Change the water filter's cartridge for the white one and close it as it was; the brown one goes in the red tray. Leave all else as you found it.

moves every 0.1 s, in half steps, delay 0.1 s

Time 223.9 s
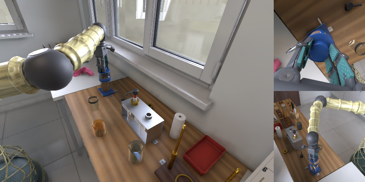C534 R449595453500600500496500400042e443543333

R500498504498396500500
R500498504498396500500e502512506
R500498504498396500500
R500498504498398498500
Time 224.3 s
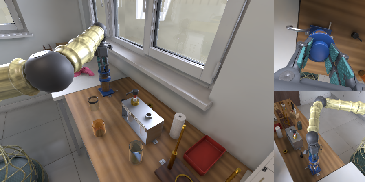C534 R449595453499600500567501425042e443545333

R500498506498396498500
R500498506500398498500e502510504
R498498506500396500500
R498498506500396500500
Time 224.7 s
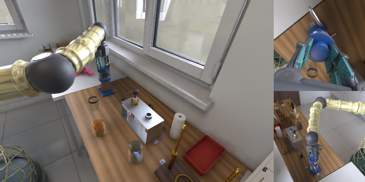C534 R449595453499600500600501492042e444547334

R498498506500398500500e502512502
R498498506500398500500
R498498506500396500500
R498498504500396500500
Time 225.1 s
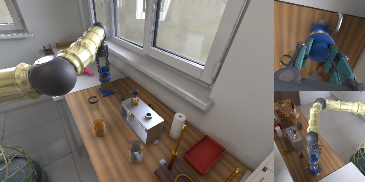C534 R449595453500600499577500564042e444548334

R496498504500398502500e502512502
R496498504498396502500
R496498504498396500500
R496498504498396500500
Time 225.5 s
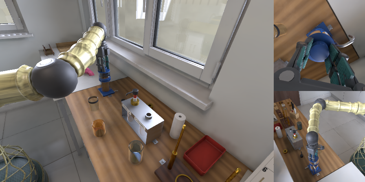C534 R449595453500600500511500599042e444550333

R496498504498398500500e501512508
R496498504496396500500
R496498504496398500500
R496498504498412500500
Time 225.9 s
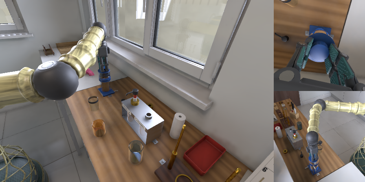C534 R449594454500600501439499579042e444552334

R496498504498432500524
R498498502498460498500
R498498502498484498500
R496498502500512500500
